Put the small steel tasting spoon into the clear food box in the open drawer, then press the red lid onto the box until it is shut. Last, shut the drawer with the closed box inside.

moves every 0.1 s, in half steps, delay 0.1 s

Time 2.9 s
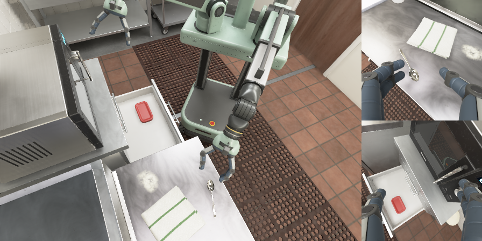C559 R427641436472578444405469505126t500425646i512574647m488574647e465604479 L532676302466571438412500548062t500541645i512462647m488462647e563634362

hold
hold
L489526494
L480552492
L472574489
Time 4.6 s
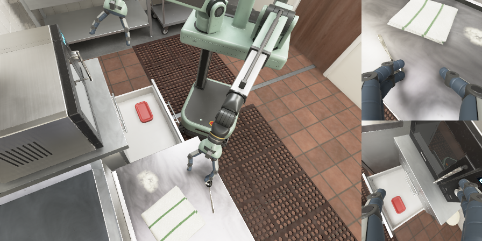C559 R427641436472578444405469505126t500425646i512574647m488574647e465604479 L522697307466571438412500548062t500541645i512462647m488461647e554652367

L460502573
L461502571
L461502571
L464502568
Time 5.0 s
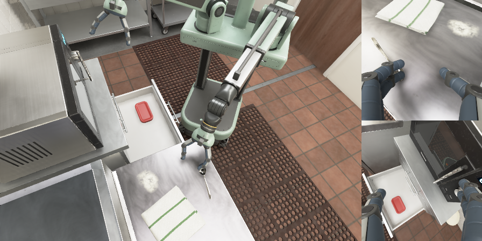C559 R427641436472578444405469505126t500425646i512574647m488574647e465604479 L515697320466571438412500548062t500541645i512462647m488461647e550652378

L467502563
L472502551
L478502540
L485502524
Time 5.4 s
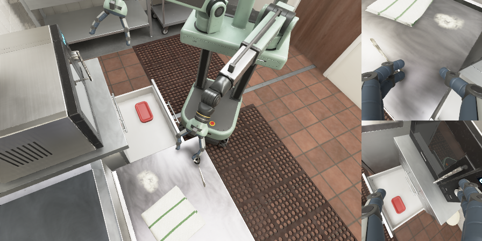C559 R427641436472578444405469505126t500425646i512574647m488574647e465604479 L511697330466571438412500548062t500541645i512462647m488461647e546652387

hold
L496502504
hold
hold
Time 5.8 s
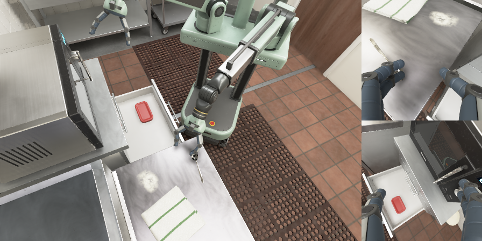C559 R427641436472578444405470505126t500425646i512574647m488574647e465604479 L508697334466571438412500548062t500541645i512462647m488461647e545652390

hold
L503474491499508496500t500494500i500506500m500506500
L505450486494516492500t500488500i500512500m500512500
L512440481488536480500t500488500i500512500m500512500
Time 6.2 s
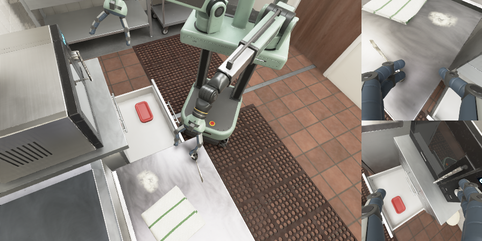C559 R427641436472578444405470505126t500425646i512574647m488574647e465604479 L508695334466571438413501550056t500538646i512464647m488464647e545652390

L520450480484554470500t500488500i500511500m500511500
L528464480480568463500t500493499i500506499m500506499
L534478480480576461500t500496500i500504500m500504500
L537486480477578461500t500493498i500507498m500507498
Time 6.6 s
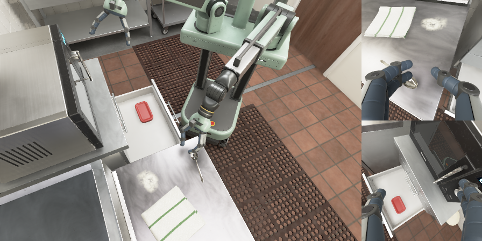C559 R427641436472578444405470505126t500425646i512574647m488574647e465604479 L512687331460572443432518571032t500525645i512476647m488476647e549644386

L538490481475580459500t500500501i500501500m500501500
L538492481474582461500t500501500
L541494481475582462500t500502501
L539494480475582462500
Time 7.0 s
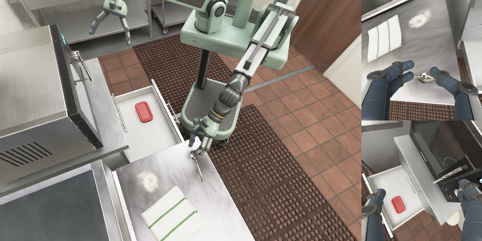C559 R427641436472578444405470505126t500425646i512574647m488574647e465604479 L517686328453574452473539588028t500523645i512478646m488478646e558641380

L539494480476582465500
L539494480476584465500
L542496480474584466500
L539498480476582468500
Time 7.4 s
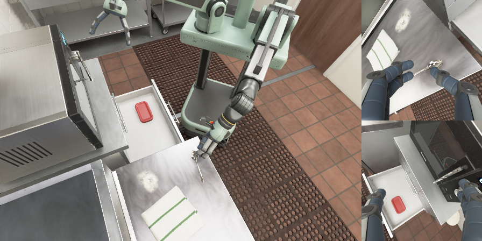C559 R427641436472578444405469505126t500425646i512574647m488574647e465604479 L524684326449578464521551583029t500523646i512478647m488478647e565638371

L539498480477580469500
L535498481480576472500
L534496483480570475500
L529498484483562478500
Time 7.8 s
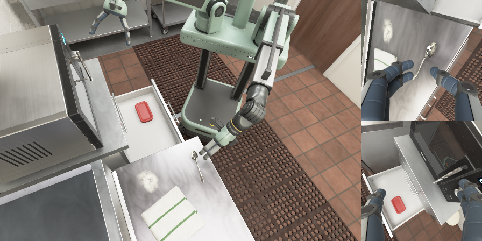C559 R427641436472578444405469505126t500425646i512574647m488574647e465604479 L530684323450583476561554559029t500523646i512478647m488478647e570635362

L525498486484552482500
L520500488487544485500
L515500490490536487500
L510500493494524492500
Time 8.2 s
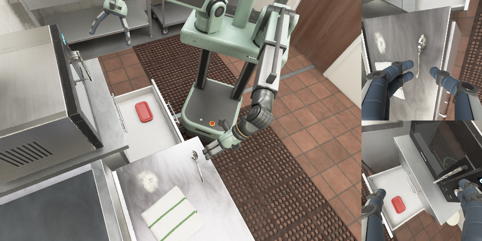C559 R427641436472578444405469505126t500425646i512574647m488574647e465604479 L534684322452586483579551534029t500523646i512478647m488478647e572633356

hold
hold
hold
hold
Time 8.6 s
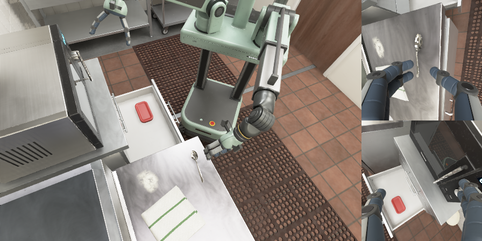C559 R427641436472578444405469505126t500425646i512574647m488574647e465604479 L535683321453587485583549527029t500523646i512478647m488478647e572632353

Lt500490500i500491500m500491500
Lt500481495
Lt500480494m500493500
Lt500481493
hold
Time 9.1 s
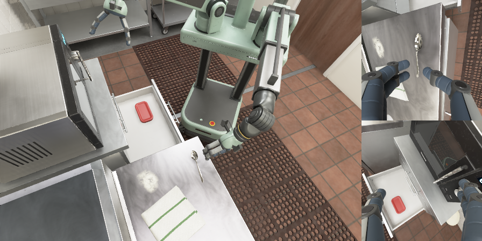C559 R427641436472578444405469505126t500425646i512574647m488574647e465604479 L535683321453587485583549527020t500507642i512470647m488470647e572632353

hold
hold
hold
hold
L486518492t500501501
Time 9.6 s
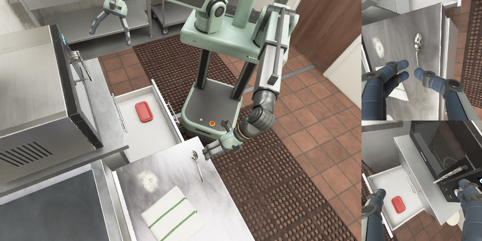C559 R427641436472578444405469505126t500425646i512574647m488574647e465604479 L535683321453587485583549527010t500496638i512469647m488469647e572632353

L473536485501502499500
L462552479500504497500
L459560476500504497500
L462562479500504497500
